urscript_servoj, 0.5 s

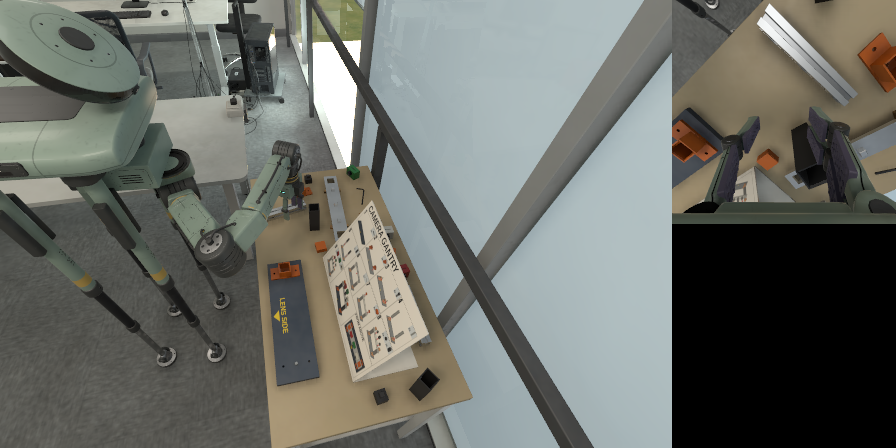R joints 67 98 -74 131 107 -97 100, 573 -1 105, 0 0 -100, 56 83 0, 61. Torso joints 619. Base. Camera 587 -794 939, 12 64 -76, 99 -14 4
servoj([1.1618, 1.7115, -1.2852, 2.2788, 1.8626, -1.6953, 1.7443])
rq_move(124)
set_torso([0.619])
set_base([0.000, 0.000, 0.0000])

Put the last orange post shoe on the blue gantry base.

servoj([0.7661, 1.7146, -1.3431, 2.1414, 1.8149, -1.6809, 1.4238])
set_torso([0.620])
